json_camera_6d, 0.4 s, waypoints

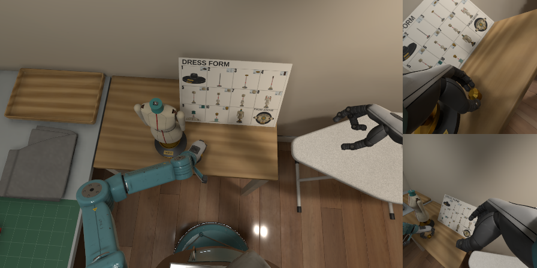R 347 -6 647, -56 33 76, -10 -94 33, 37, tips 15 11 124, 15 82 125, 6 43 74. L -11 90 1097, 1 33 95, -38 87 -30, 32, tips 15 -25 123, 24 -72 125, 6 -71 125. Base. Camera 1095, -1 -33 -95
{"right": {"position": [0.347, -0.006, 0.647], "rotation": [-0.821, -0.107, -0.561, -0.101, -0.939, 0.328], "gripper": 0.037, "thumb": [0.015, 0.011, 0.124], "index": [0.015, 0.082, 0.125], "middle": [0.006, 0.043, 0.074]}, "left": {"position": [-0.011, 0.090, 1.097], "rotation": [0.925, 0.357, -0.131, -0.381, 0.875, -0.299], "gripper": 0.032, "thumb": [0.015, -0.025, 0.123], "index": [0.024, -0.072, 0.125], "middle": [0.006, -0.071, 0.125]}, "base": [0.000, 0.000, 0.000]}

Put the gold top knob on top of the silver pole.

{"right": {"position": [0.347, -0.006, 0.647], "rotation": [-0.813, -0.111, -0.572, -0.100, -0.941, 0.324], "gripper": 0.037, "thumb": [0.015, 0.011, 0.124], "index": [0.015, 0.081, 0.125], "middle": [0.006, 0.043, 0.074]}, "left": {"position": [-0.011, 0.091, 1.100], "rotation": [0.925, 0.357, -0.133, -0.380, 0.877, -0.293], "gripper": 0.009, "thumb": [0.016, -0.041, 0.121], "index": [0.023, -0.062, 0.124], "middle": [0.006, -0.062, 0.123]}, "base": [0.000, 0.001, 0.000]}
